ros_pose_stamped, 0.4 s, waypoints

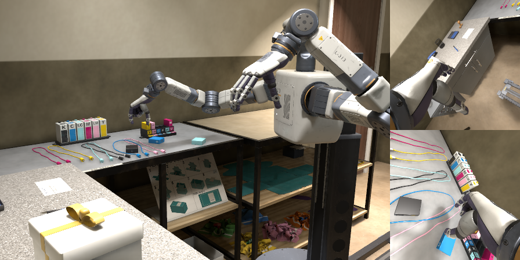R 684 -377 115, -5 -9 -99, 88 -48 0, 44, tips 15 7 124, 15 87 125, 7 44 74, -10 40 66, -21 39 60. L 420 460 315, 0 0 -100, -100 0 0, 96, tips 15 12 123, 21 -106 124, 4 -106 125, -13 -107 122, -28 -104 102. Base. Camera 753 1340 458, -19 -96 -22, -98 19 0
right_pose: {position: {x: 0.6844, y: -0.3770, z: 0.1147}, orientation: {x: 0.860, y: 0.508, z: -0.045, w: 0.026}}
right_gripper: {position: 0.0438}
right_thumb: {thumb_x: 0.0152, thumb_y: 0.0066, thumb_z: 0.1243}
right_index: {index_x: 0.0147, index_y: 0.0871, index_z: 0.1254}
right_middle: {middle_x: 0.0065, middle_y: 0.0438, middle_z: 0.0740}
right_ring: {ring_x: -0.0096, ring_y: 0.0401, ring_z: 0.0661}
right_little: {little_x: -0.0211, little_y: 0.0394, little_z: 0.0597}
left_pose: {position: {x: 0.4202, y: 0.4602, z: 0.3146}, orientation: {x: 0.707, y: -0.707, z: 0.000, w: 0.000}}
left_gripper: {position: 0.0960}
left_thumb: {thumb_x: 0.0151, thumb_y: 0.0120, thumb_z: 0.1231}
left_index: {index_x: 0.0211, index_y: -0.1057, index_z: 0.1242}
left_middle: {middle_x: 0.0040, middle_y: -0.1062, middle_z: 0.1253}
left_ring: {ring_x: -0.0125, ring_y: -0.1069, ring_z: 0.1216}
left_little: {little_x: -0.0281, little_y: -0.1044, little_z: 0.1022}
base: {forward: 0.0000, left: 0.0000, turn_left: 0.000}

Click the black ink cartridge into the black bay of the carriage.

right_pose: {position: {x: 0.7266, y: -0.2662, z: 0.0859}, orientation: {x: 0.740, y: 0.666, z: -0.068, w: 0.063}}
right_gripper: {position: 0.0435}
right_thumb: {thumb_x: 0.0152, thumb_y: 0.0064, thumb_z: 0.1244}
right_index: {index_x: 0.0147, index_y: 0.0870, index_z: 0.1254}
right_middle: {middle_x: 0.0066, middle_y: 0.0438, middle_z: 0.0737}
right_ring: {ring_x: -0.0096, ring_y: 0.0401, ring_z: 0.0659}
right_little: {little_x: -0.0209, little_y: 0.0395, little_z: 0.0598}
left_pose: {position: {x: 0.4205, y: 0.4602, z: 0.3147}, orientation: {x: 0.708, y: -0.707, z: 0.000, w: 0.000}}
base: {forward: -0.0002, left: -0.0001, turn_left: 0.000}
